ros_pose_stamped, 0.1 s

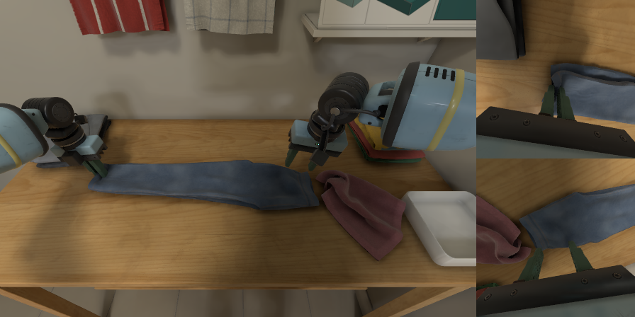R 584 -157 113, 17 14 -97, 9 98 16, 50. L 628 401 28, 1 -13 -99, -4 -99 13, 7. Base. Head 0 45. Camera 192 0 520, 71 0 -71, 0 -100 0
right_pose: {position: {x: 0.5836, y: -0.1566, z: 0.1134}, orientation: {x: 0.050, y: 0.992, z: 0.075, w: 0.084}}
right_gripper: {position: 0.0502}
left_pose: {position: {x: 0.6280, y: 0.4012, z: 0.0279}, orientation: {x: 0.998, y: -0.018, z: 0.005, w: 0.065}}
left_gripper: {position: 0.0074}
base: {forward: 0.0000, left: 0.0000, turn_left: 0.000}
head: {pan: -0.001, tilt: 0.784}

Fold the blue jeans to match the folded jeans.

right_pose: {position: {x: 0.5836, y: -0.1567, z: 0.1132}, orientation: {x: 0.050, y: 0.992, z: 0.075, w: 0.084}}
left_pose: {position: {x: 0.6280, y: 0.4106, z: 0.0278}, orientation: {x: 0.997, y: -0.018, z: 0.005, w: 0.073}}
left_gripper: {position: 0.0004}
base: {forward: 0.0000, left: -0.0001, turn_left: 0.000}
